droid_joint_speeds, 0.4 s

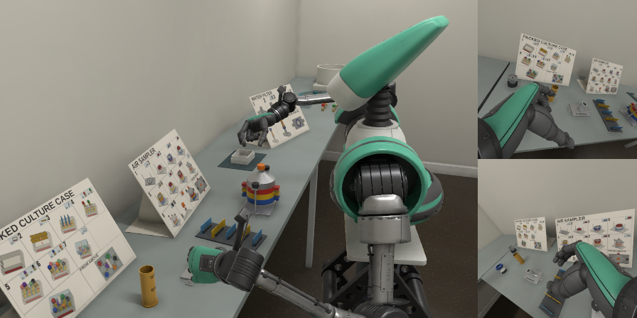R joints 73 112 -75 122 145 -39 5, 382 -307 320, 3 80 -60, 100 -4 0, 40, tips 15 19 125, 24 74 125, 7 74 126, -10 40 66, -21 39 60. L joints -6 26 36 122 86 -86 21, 378 284 242, 0 -82 -57, -100 1 -1, 68, tips 15 9 124, 15 -103 125, 6 -44 74, -10 -40 66, -21 -39 60. Torso joints 350. Base. Camera 154 1136 828, 17 -92 -36, -98 -18 -1

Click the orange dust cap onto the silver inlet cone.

[0.04, -0.02, -0.05, -0.01, 0.09, -0.01, -0.08, 0.58, 0.000, 0.000, 0.000, 0.000, 0.000, 0.000, 0.000, 0.000, 0.000, 0.000, 0.000, 0.000, 0.000, 0.000, 0.000, 0.00, 0.00, 0.00, 0.00, 0.00, 0.00, 0.00, 0.30, 0.000, 0.000, 0.000, 0.000, 0.000, 0.000, 0.000, 0.000, 0.000, 0.000, 0.000, 0.000, 0.000, 0.000, 0.000, 0.000, 0.000, 0.000, 0.000]
